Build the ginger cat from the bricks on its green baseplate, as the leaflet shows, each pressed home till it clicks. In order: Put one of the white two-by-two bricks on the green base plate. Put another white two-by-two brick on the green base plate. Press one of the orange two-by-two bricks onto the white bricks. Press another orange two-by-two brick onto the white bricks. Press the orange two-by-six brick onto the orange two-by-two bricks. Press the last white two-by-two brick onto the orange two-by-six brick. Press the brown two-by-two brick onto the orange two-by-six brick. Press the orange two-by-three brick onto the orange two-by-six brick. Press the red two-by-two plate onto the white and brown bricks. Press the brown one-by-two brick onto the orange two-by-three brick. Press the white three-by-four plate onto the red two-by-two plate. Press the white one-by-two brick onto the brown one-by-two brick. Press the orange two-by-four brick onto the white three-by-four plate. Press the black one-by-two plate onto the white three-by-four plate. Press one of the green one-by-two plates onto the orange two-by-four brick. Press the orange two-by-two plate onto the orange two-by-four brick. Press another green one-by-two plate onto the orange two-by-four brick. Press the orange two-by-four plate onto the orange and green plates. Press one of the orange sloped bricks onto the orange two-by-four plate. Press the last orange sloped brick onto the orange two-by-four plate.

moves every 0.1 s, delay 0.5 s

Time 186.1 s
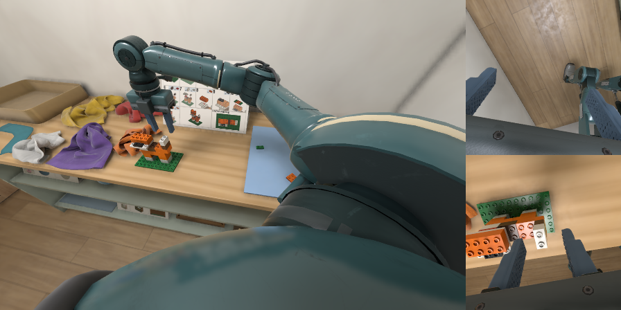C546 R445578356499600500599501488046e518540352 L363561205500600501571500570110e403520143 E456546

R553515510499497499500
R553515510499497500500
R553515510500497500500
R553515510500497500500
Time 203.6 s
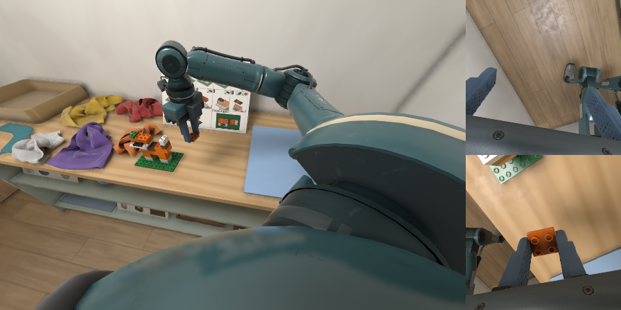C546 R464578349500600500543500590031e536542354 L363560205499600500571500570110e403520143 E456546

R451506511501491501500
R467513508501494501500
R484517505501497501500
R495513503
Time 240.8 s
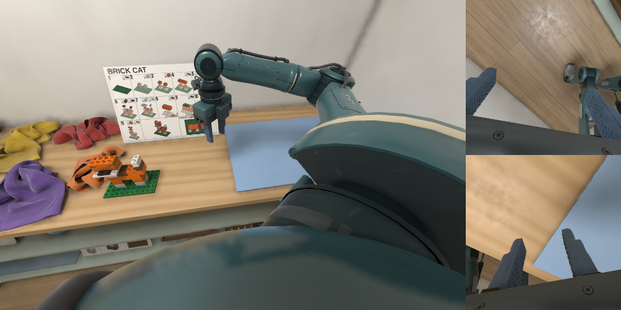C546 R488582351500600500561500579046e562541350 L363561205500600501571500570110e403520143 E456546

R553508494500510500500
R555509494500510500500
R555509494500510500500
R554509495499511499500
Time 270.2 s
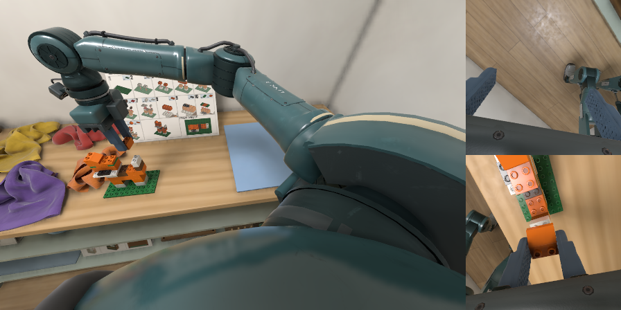C546 R423572330501600499493501600031e496529342 L363561205500600500571500570110e403520143 E456546

hold
hold
R500502500
R500503500
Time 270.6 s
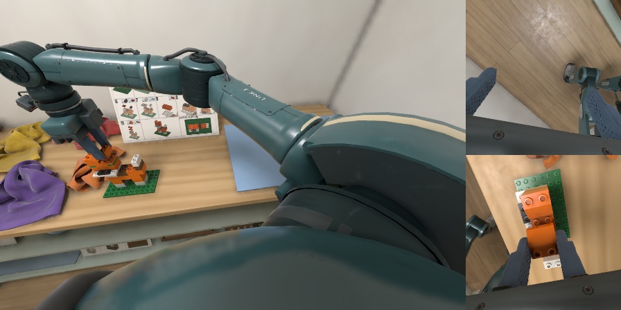C546 R410577327500600500486500599031e485531333 L363561205500600500571500570110e403520143 E456546

R500504500
R499503500
R498503500
R498503500
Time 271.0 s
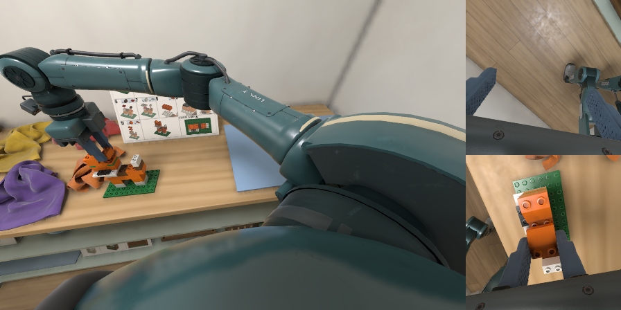C546 R410578327500600500486500599031e485531333 L363561205500600501571500570110e403520143 E456546

R498504500
R498504500
R499506500
R500508500
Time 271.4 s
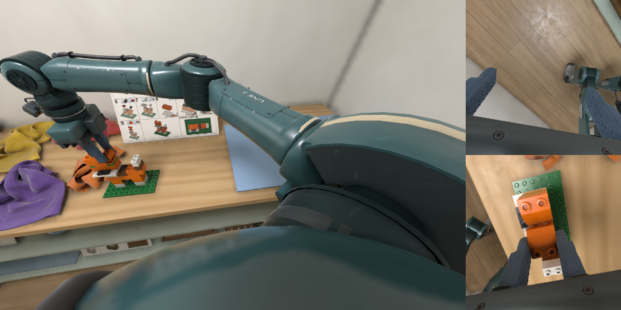C546 R410580327500600500486500599031e485532333 L363561205500600501571500570110e403520143 E456546

R500511500
R500512500
hold
hold
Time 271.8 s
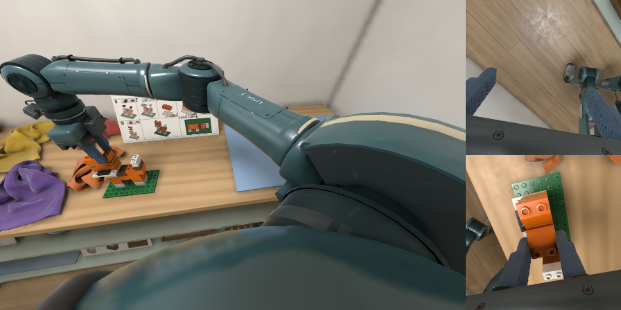C546 R409581327500600500486500599031e484533333 L363561205500600501571500570110e403520143 E456546

R500506500
R500502500
hold
R500501500
hold
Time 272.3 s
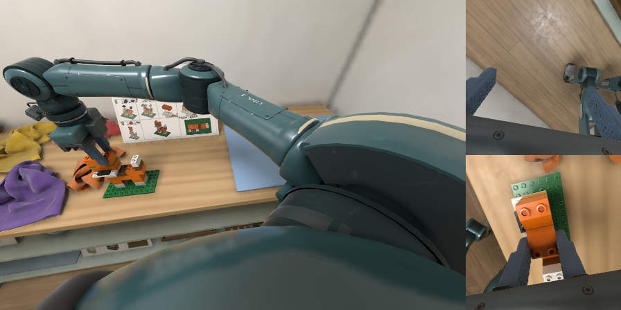C546 R409582327499600500486500599031e483534333 L363561205500600501571500570110e402520143 E456546

hold
R500501500500500500515
R500501500500500500510
hold
hold
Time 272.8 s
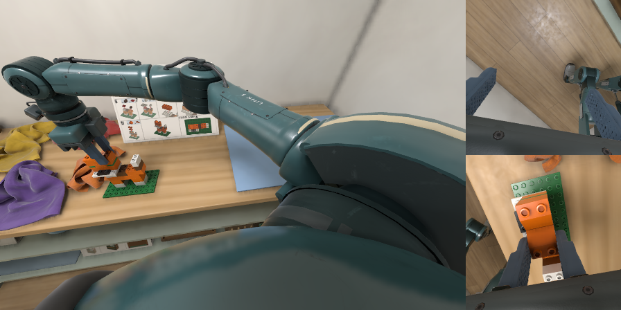C546 R409582327500600500486500599031e484533333 L363561205500600501571500570110e403520143 E456546

R500500500
hold
hold
R500490500
R501478500500500500540
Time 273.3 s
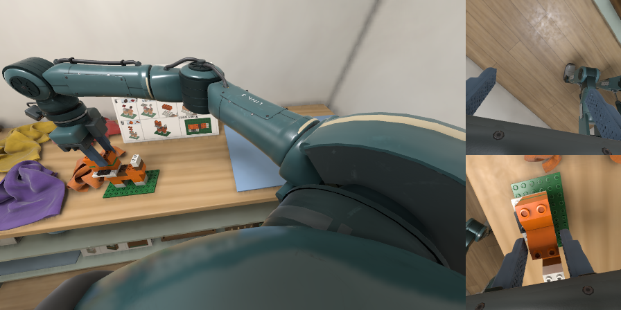C546 R409582327500600500486500599041e484533333 L363561205500600501571500570110e403520143 E456546

R507466497500500500540e504480502
R514461494500500500540
R524458490500500500540
R531459487500501500540
R533460486500500500540e524475512
R532463487500500499532e524470508
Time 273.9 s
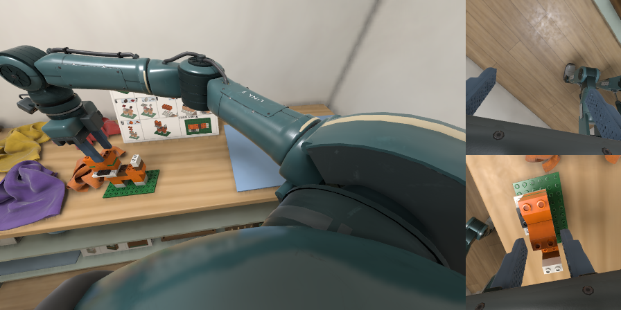C546 R409576327500600500485500599047e484531333 L363561205500600500571500570110e403520143 E456546

R525471490e520473504
R517480493e515479501
R509490496e509488500
Re503496500
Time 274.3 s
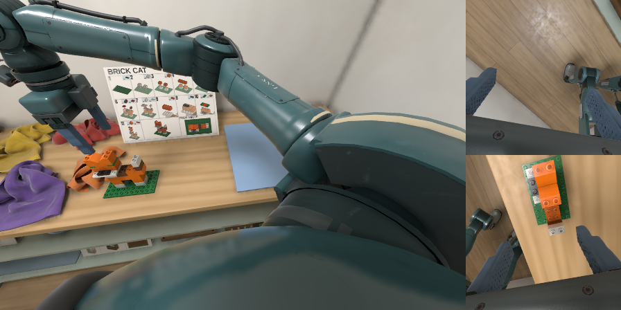C546 R420559323499600501486499599083e491523337 L363561205500600501571500570110e403520143 E456546

R500500500499500500500
hold
hold
hold
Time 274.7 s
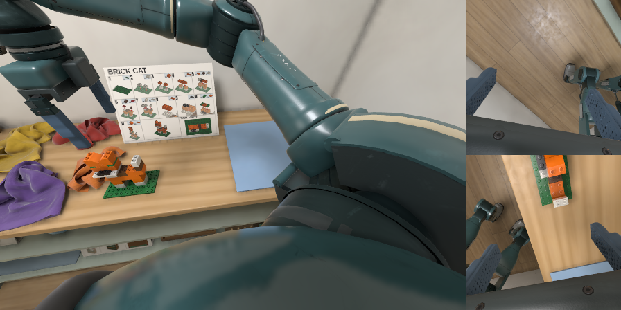C546 R430548319500600501486499599110e499512339 L363561205500600501571500570110e403520143 E456546

hold
hold
hold
hold
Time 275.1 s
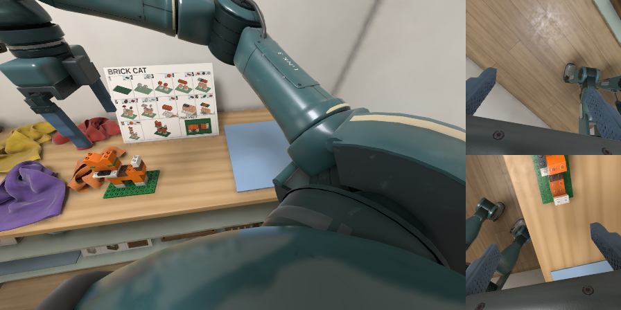C546 R430548319500600500486500599110e500511339 L363561205500600500571500570110e403520143 E456546

hold
hold
hold
hold
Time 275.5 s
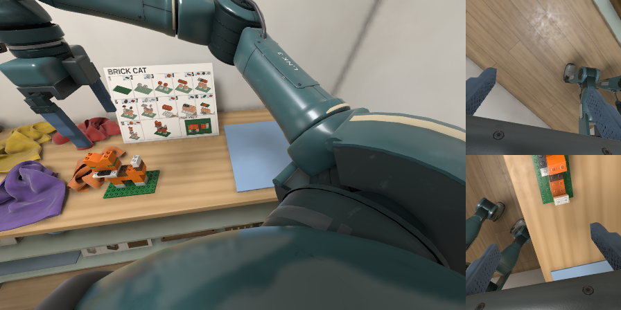C546 R430548319500600500486500599110e500511339 L363561205500600501571500570110e403520143 E456546

hold
hold
hold
hold
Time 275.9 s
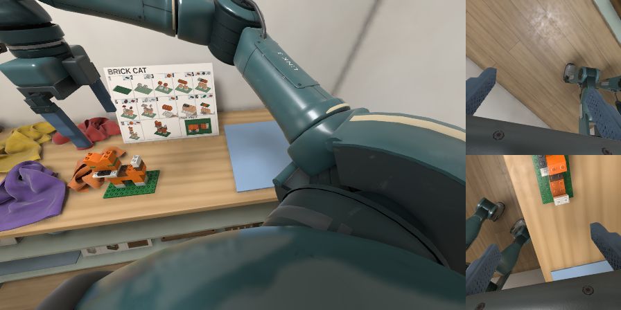C546 R430548319500600500486500599110e500511339 L363561205500600501571500570110e403521143 E456546

done
